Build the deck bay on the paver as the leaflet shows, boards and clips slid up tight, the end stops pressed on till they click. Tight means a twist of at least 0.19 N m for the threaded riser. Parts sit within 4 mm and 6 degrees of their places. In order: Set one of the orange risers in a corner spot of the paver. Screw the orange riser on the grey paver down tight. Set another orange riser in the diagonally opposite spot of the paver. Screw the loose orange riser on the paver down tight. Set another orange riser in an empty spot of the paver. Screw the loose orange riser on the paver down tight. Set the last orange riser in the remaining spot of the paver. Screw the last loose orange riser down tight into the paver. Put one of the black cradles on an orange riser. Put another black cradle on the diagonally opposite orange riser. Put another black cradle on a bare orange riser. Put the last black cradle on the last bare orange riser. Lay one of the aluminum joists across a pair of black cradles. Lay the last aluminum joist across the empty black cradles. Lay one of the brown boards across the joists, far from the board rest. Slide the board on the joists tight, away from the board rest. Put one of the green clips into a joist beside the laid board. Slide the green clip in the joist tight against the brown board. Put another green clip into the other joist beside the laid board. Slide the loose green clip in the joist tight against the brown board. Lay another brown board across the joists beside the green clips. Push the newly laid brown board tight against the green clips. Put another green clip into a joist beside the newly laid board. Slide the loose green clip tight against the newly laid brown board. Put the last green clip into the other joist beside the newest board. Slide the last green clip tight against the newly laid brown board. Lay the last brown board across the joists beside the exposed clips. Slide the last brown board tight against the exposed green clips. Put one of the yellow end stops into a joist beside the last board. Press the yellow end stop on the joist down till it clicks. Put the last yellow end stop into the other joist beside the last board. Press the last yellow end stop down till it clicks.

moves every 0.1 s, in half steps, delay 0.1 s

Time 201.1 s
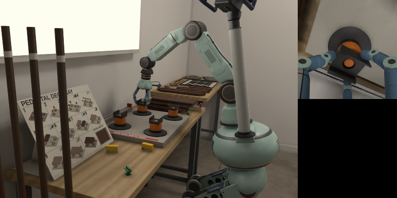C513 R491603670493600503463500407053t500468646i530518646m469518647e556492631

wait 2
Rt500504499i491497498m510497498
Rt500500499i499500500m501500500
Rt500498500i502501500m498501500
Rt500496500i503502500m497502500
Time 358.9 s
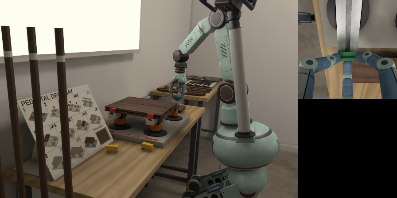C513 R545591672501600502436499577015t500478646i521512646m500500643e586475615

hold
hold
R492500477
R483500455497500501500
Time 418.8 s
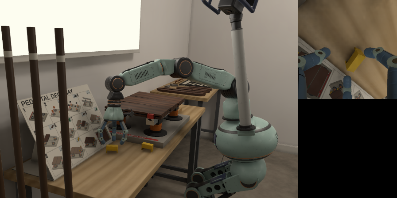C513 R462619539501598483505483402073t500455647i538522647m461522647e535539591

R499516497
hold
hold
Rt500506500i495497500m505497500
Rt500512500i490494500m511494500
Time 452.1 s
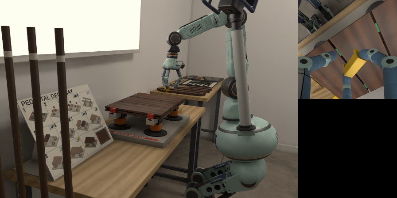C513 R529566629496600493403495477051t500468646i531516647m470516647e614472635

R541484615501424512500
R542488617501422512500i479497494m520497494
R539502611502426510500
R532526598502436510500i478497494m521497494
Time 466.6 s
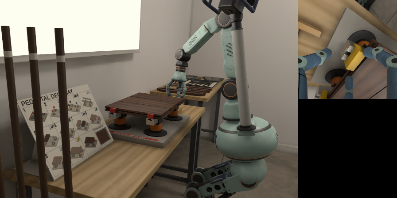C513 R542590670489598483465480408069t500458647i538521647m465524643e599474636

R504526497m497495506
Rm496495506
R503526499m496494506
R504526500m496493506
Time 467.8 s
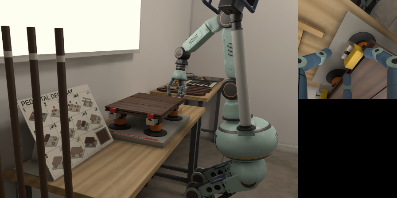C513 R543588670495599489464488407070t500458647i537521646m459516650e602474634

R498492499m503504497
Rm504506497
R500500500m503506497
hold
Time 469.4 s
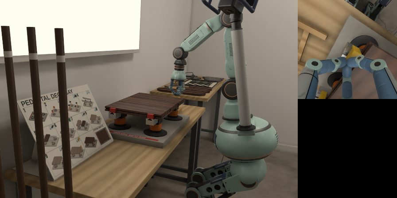C513 R543587668499600498464498407012t500484645i512507644m488506644e604473633

R501504498503500499500
R499508497
R500512500i501501501
R500516500
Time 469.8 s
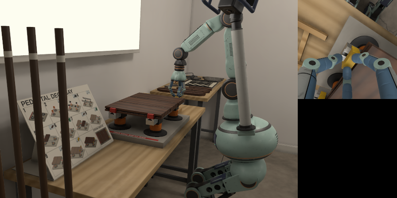C513 R543588668499600500464500407022t500480647i517509645m484509646e604473633

R500522500m499502501
R500526500501500498500i501502502m498502502
R500530500i501503503
R502534501m498503503
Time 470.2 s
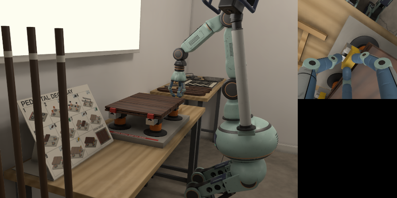C513 R543589668499600500464499407022t500480647i517508644m484508645e603473634

R501536503i501504504
R501536503i501505504m498504504
Ri501505505m498505505
Ri501506505m497505505
Rm497506505
R502532501i501507506
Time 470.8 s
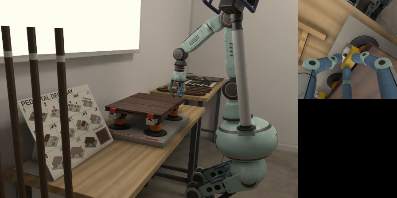C513 R543589668499600499464499407022t500480647i517508645m484508645e603473634

R502520501m496506505
R502510501i502507506m496507505
R500502500i503508505
R498492499i504507503m496506503
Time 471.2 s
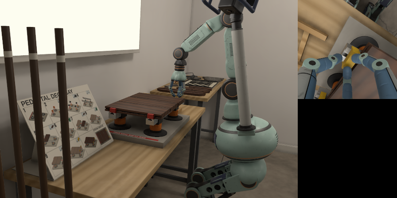C513 R543588668500600500464500407023t500480647i515510648m483511648e604473633

R498484499i505507502
R500484500i502501499m500499499
R500492500i499496497m502496497
R500498500i498495497
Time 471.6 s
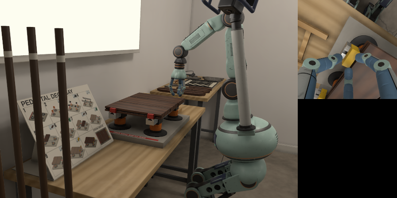C513 R543585668500600500464500407028t500480647i519514649m481513649e606473632

Ri499496498m502497498
hold
R499500502497500501500t500489500i509504500m491505500
R500502504495500502500t500479500i518510500m482510500
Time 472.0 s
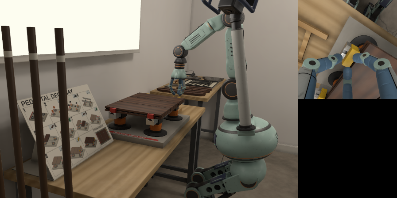C513 R543585668500600499464499407027t500478647i519511647m482511647e606473632

R500504504494500503500
R500504504494500503500
R501504503494500503500
R502504505494500503500
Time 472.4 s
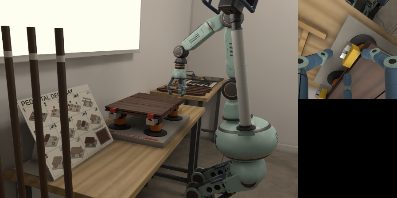C513 R543586669497600494464494407064t500460647i535520647m465520647e604473633

R502504505492500503500
R500504504492500503500
R500504504494500503500
R503504504495500502500
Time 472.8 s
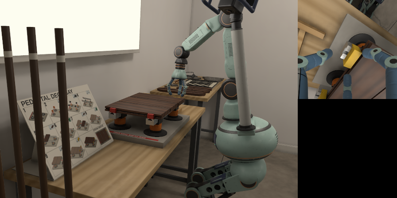C513 R543586670495599489465488407065t500460647i535520647m465520647e602473633

R503506504493500501500
R500506504492500503500
R500506504
R502508501
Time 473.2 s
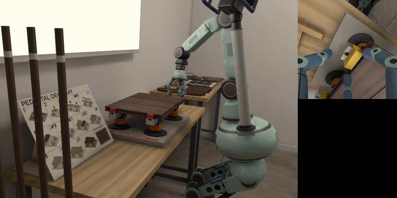C513 R544588671494599484465483408065t500460647i535520647m465520647e600474635

R501510498
R500512500
R500512500
R500514500
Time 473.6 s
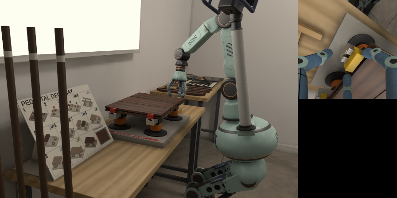C513 R544590671494599484465483408065t500460647i535520647m465520647e599474636

R500516500
R500516500
R500512500
hold
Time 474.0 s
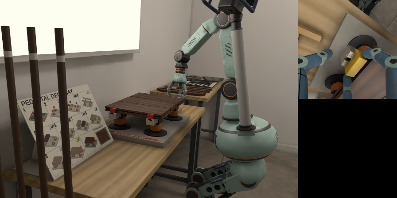C513 R544593671494599484465483408065t500460647i535520647m465520647e598475637

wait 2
Rt500505500i495497500m505497500
hold
Rt500505500i495497500m505497500
Ri498499499m502499499
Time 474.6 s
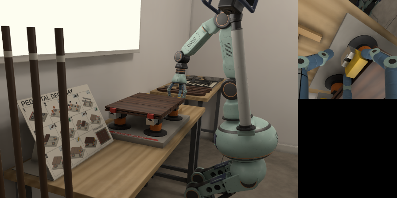C513 R544593671494599484465483408058t500464647i533519647m468518647e598475637

Rt500503499i494497498m505497498
Rt500507497i488494496m511494496
Rt500511496i483490494m516491494
hold
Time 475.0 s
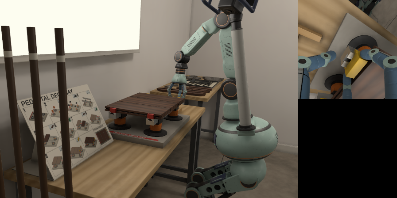C513 R544593670494599484465483408050t500471644i531517646m470516646e597475637

Rt500505499m515493495
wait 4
R501496503
R501494503
R500494504
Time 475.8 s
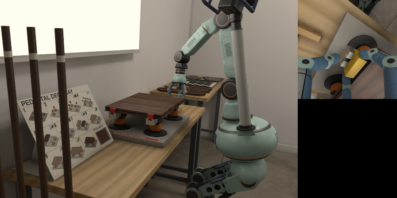C513 R544593670494599484465483408045t500476643i531515646m470515646e598474637

R500494504499500502500
Rt500492503i496501500m503502501
Ri495501500
Ri494501500m504502501
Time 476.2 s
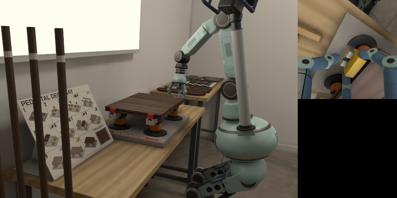C513 R544593670494598484465483408049t500472645i532516647m470515647e598474637

hold
R500502500i492499499m505500499
R500504500i491498499m506500499
R500504500i490498498
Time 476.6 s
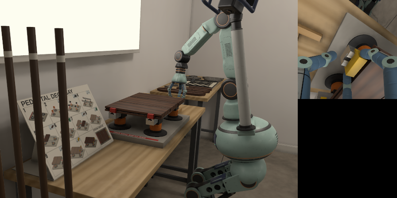C513 R544593670493598484465483408052t500468646i532517648m470517648e598474637

Ri490498498m507500498
Ri489498497m507499498
Ri489497497
Rt500493501i494501498m502503499
R499502502t500489500i498504498m497505498
Ri500504498m496506498
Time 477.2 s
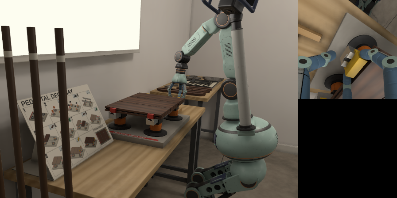C513 R544593671494598484465482408057t500463647i532518647m469518647e597475637

Rt500495500i500504499m496506499
R500500500i500503499m496502500
Ri501503500m496502501
Rm496501501
R500500500i502501500
R501500503i503500501m497501501
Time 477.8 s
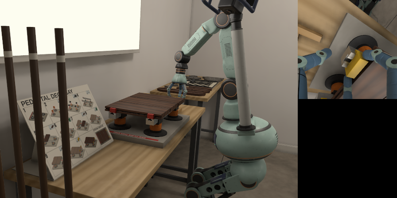C513 R544593671493598484465482408067t500458647i534522646m464521646e597475637

hold
R501500503i502499501m500500501
R501500503m501499500
R501500503
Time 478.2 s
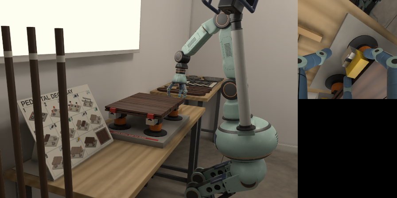C513 R544593671493598484465482408070t500458647i537522647m462522647e597475637

R501494503
R502486501501500498500
R501480498504500497500
R499480497508500497500
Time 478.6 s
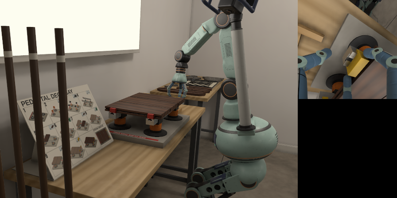C513 R544591672494599484465483408069t500458647i537522647m463522647e599474636

R497480496511500497500
R498482495509500496500
R497488496506500497500
hold
